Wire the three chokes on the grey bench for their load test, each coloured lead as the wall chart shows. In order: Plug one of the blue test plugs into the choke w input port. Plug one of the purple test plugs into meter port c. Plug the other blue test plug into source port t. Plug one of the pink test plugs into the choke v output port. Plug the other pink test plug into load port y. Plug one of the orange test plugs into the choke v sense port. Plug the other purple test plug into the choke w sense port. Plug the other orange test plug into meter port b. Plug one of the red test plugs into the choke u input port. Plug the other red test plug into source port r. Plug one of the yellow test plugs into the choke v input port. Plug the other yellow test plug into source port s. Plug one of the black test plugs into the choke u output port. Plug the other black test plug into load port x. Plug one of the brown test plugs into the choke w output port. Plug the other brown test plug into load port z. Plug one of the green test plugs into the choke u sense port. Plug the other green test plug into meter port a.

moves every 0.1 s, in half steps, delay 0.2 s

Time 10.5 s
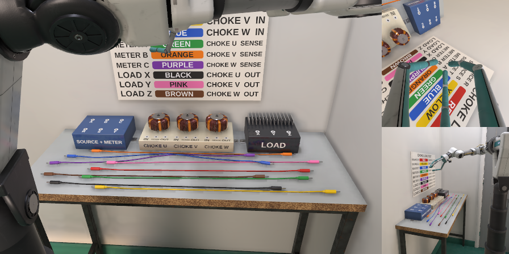C529 R468555484451560563463420547028t500471700i514508700m486507700e558503365

R581548427461494451500
R574540418461490456500
R567530414461488460500
R561522413462486466500e503500495
R555512416463484469500
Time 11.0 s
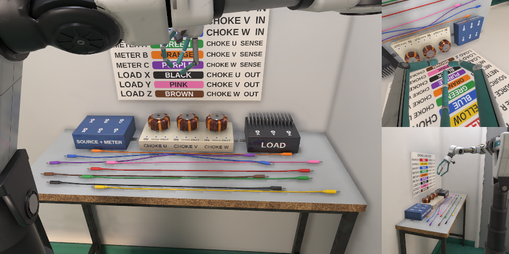C529 R487569471474586544439450562028t500471700i514508700m486507700e558502364

R547506421465482472500
R541500427469482477500
R534496434472484481500
R529492440474486485500
R522492451479488488500
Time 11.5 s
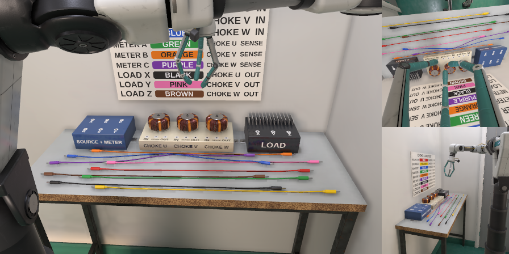C529 R500573451491598517424482562028t500471700i514508700m486508700e558501363

R516494461483490490500
R510494471488494493500
R507494481493496496500
R502496489497498498500
hold
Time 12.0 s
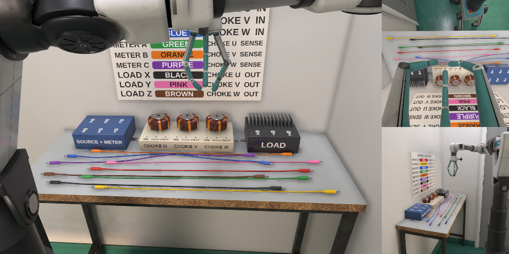C529 R506572440499600502418498557028t500471700i514508700m486508700e558501363

hold
hold
hold
hold
R497496498
